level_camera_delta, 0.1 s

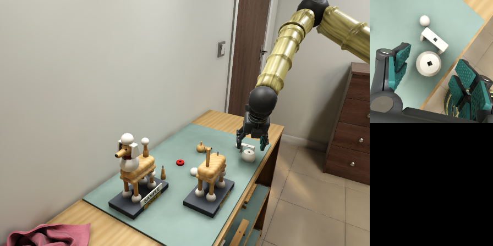R 259 456 823, 6 90 44, 99 0 -14, 74. Camera 549, 1 42 91, 100 -2 0

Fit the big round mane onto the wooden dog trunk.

R504513505502499500500
